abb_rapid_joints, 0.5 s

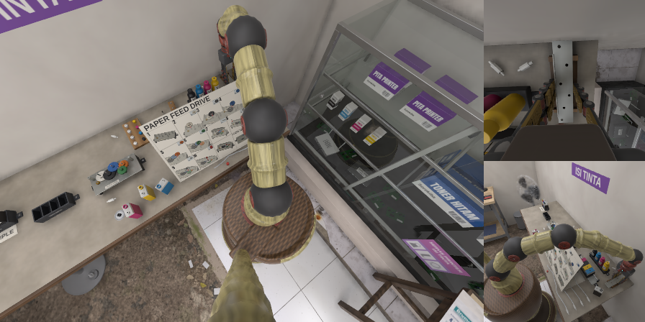R joints 35 44 19 58 0 59 -23, 652 -426 879, -1 1 -100, -21 -98 0, 37. Torso joints 179. Base. Camera 19 143 1647, 27 -29 -92, -73 -69 0
MoveAbsJ [34.5,43.7,19.4,57.6,0.2,59.4,-22.7], vmax, fine, tool0;
g_MoveTo 37.4;
Set_torso [179.0];
Set_base [0.0,0.0,0.0];

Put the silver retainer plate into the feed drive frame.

MoveAbsJ [34.6,43.2,19.4,57.8,0.2,59.7,-22.8], vmax, fine, tool0;
g_MoveTo 0.0;
